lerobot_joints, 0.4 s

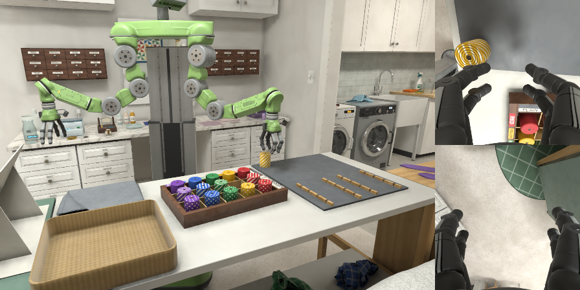R joints 71 -20 67 69 109 159 38, 183 -555 180, -1 0 -100, 100 1 -1, 126, tips 18 -74 147, 18 74 147, -18 74 147, -18 -74 147. L joints 60 -14 52 74 120 146 -93, 255 534 126, 0 0 -100, 90 44 -1, 50, tips 19 33 146, 18 -33 146, -18 -34 146, -18 34 146. Torso joints 782. Base. Camera 1619 263 535, -96 1 -27, 1 100 -1
{"right_j1.pos": 71.3, "right_j2.pos": -20.0, "right_j3.pos": 67.4, "right_j4.pos": 68.8, "right_j5.pos": 109.4, "right_j6.pos": 158.8, "right_j7.pos": 37.9, "right_grip.pos": 100, "right_thumb_x.pos": 18.4, "right_thumb_y.pos": -73.9, "right_thumb_z.pos": 146.7, "right_index_x.pos": 18.4, "right_index_y.pos": 73.7, "right_index_z.pos": 146.7, "right_middle_x.pos": -18.4, "right_middle_y.pos": 73.7, "right_middle_z.pos": 146.7, "right_ring_x.pos": -18.4, "right_ring_y.pos": -73.7, "right_ring_z.pos": 146.7, "left_j1.pos": 60.1, "left_j2.pos": -14.4, "left_j3.pos": 52.1, "left_j4.pos": 73.7, "left_j5.pos": 120.2, "left_j6.pos": 146.4, "left_j7.pos": -93.2, "left_grip.pos": 40, "left_thumb_x.pos": 18.6, "left_thumb_y.pos": 33.3, "left_thumb_z.pos": 146.1, "left_index_x.pos": 18.4, "left_index_y.pos": -33.1, "left_index_z.pos": 146.1, "left_middle_x.pos": -18.4, "left_middle_y.pos": -33.5, "left_middle_z.pos": 146.2, "left_ring_x.pos": -18.4, "left_ring_y.pos": 33.6, "left_ring_z.pos": 146.4, "t1.pos": 781.6, "forward.pos": 0.0, "left.pos": 0.0, "turn_left.pos": 0.0}

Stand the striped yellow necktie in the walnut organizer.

{"right_j1.pos": 72.3, "right_j2.pos": -17.3, "right_j3.pos": 65.7, "right_j4.pos": 67.0, "right_j5.pos": 110.4, "right_j6.pos": 158.2, "right_j7.pos": 37.6, "right_grip.pos": 100, "right_thumb_x.pos": 18.4, "right_thumb_y.pos": -73.8, "right_thumb_z.pos": 146.7, "right_index_x.pos": 18.4, "right_index_y.pos": 73.6, "right_index_z.pos": 146.7, "right_middle_x.pos": -18.4, "right_middle_y.pos": 73.6, "right_middle_z.pos": 146.7, "right_ring_x.pos": -18.4, "right_ring_y.pos": -73.6, "right_ring_z.pos": 146.7, "left_j1.pos": 59.7, "left_j2.pos": -17.2, "left_j3.pos": 54.1, "left_j4.pos": 75.7, "left_j5.pos": 119.1, "left_j6.pos": 147.7, "left_j7.pos": -93.9, "left_grip.pos": 40, "left_thumb_x.pos": 18.6, "left_thumb_y.pos": 33.4, "left_thumb_z.pos": 146.1, "left_index_x.pos": 18.4, "left_index_y.pos": -33.3, "left_index_z.pos": 146.1, "left_middle_x.pos": -18.4, "left_middle_y.pos": -34.6, "left_middle_z.pos": 146.2, "left_ring_x.pos": -18.4, "left_ring_y.pos": 33.5, "left_ring_z.pos": 146.5, "t1.pos": 781.6, "forward.pos": -76.3, "left.pos": -18.3, "turn_left.pos": -0.1}
